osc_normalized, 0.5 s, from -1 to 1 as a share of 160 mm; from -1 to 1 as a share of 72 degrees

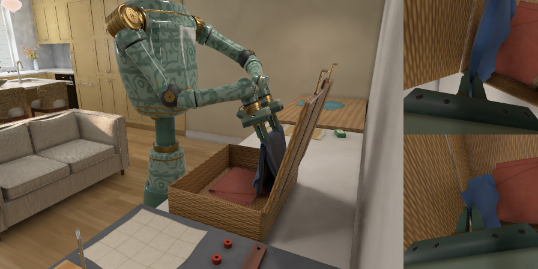R 513 -36 1044, 40 1 -92, -92 -3 -40, 8. L 510 126 1046, 40 1 -92, -91 -2 -40, 7. Base. Camera 842 -1071 1405, -49 82 -30, 86 51 -1

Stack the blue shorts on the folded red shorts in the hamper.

[-0.031, -0.001, -0.030, 0.000, 0.000, 0.000, 0.89, -0.035, -0.001, -0.035, 0.000, 0.000, 0.000, 0.90, 0.000, 0.000, 0.000]
